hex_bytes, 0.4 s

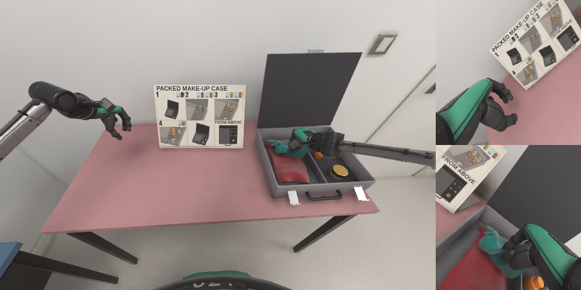R 321 513 489, 1 97 24, -5 -24 97, 0, tips 18 36 125, 22 51 126, 8 49 127, -12 47 122, -28 49 110. L -331 381 431, 1 100 0, -12 1 -99, 30, tips 15 -24 124, 24 -69 125, 7 -69 125, -10 -40 66, -21 -39 59. Base. Head -3 44. Camera 613, 0 72 70, 100 0 0

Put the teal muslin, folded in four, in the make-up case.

80D54E85E6978047F4FFF800800800800800800800800800800800800800800800800800800800800800B0A800800800800800800800800800800800800800800800800800800800800
